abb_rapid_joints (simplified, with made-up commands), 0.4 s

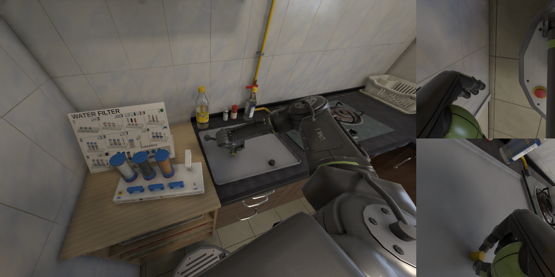R joints 87 46 -124 95 51 -81 112, 471 -372 846, -20 -17 -97, 61 -79 1, 3, tips 15 33 125, 16 58 125, 7 43 73, -10 40 65, -21 39 59. L joints 25 29 -123 61 58 -37 105, 28 257 495, -76 -24 -61, -39 -59 71, 96, tips 15 12 123, 21 -106 124, 4 -106 125, -13 -107 122, -28 -104 102. Torso joints 474. Base. Head -25 45. Camera 96 -35 1445, 64 -30 -71, -42 -91 0
T_ROB_R: MoveAbsJ [87.4,46.5,-124.1,95.3,50.5,-80.7,112.1], v10, fine, tool0;
T_ROB_R: g_MoveTo 3.0;
T_ROB_R: Set_thumb [15.0,32.7,124.6];
T_ROB_R: Set_index [15.8,58.0,125.5];
T_ROB_R: Set_middle [6.7,43.4,73.0];
T_ROB_R: Set_ring [-9.9,40.0,65.0];
T_ROB_R: Set_little [-21.5,39.4,58.9];
T_ROB_L: MoveAbsJ [24.9,28.8,-123.5,61.1,57.6,-36.5,104.8], v10, fine, tool0;
T_ROB_L: g_MoveTo 96.0;
T_ROB_L: Set_thumb [15.0,12.1,123.1];
T_ROB_L: Set_index [21.1,-105.7,124.2];
T_ROB_L: Set_middle [4.0,-106.2,125.3];
T_ROB_L: Set_ring [-12.5,-106.9,121.5];
T_ROB_L: Set_little [-28.1,-104.4,102.2];
Set_torso [473.7];
Set_base [0.0,0.0,0.0];
Set_head [-25.0,45.0];

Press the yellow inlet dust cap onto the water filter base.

T_ROB_R: MoveAbsJ [90.4,48.4,-123.2,98.8,51.3,-83.0,109.9], v80, fine, tool0;
T_ROB_R: g_MoveTo 0.0;
T_ROB_R: Set_thumb [17.0,50.1,118.0];
T_ROB_R: Set_index [18.8,42.0,119.5];
T_ROB_R: Set_middle [6.7,43.4,68.8];
T_ROB_R: Set_ring [-9.9,40.0,60.6];
T_ROB_R: Set_little [-20.5,39.4,55.9];
T_ROB_L: MoveAbsJ [24.9,28.8,-123.5,61.1,57.5,-36.5,104.8], v10, fine, tool0;
Set_base [0.1,0.0,0.0];
Set_head [-24.9,45.0];
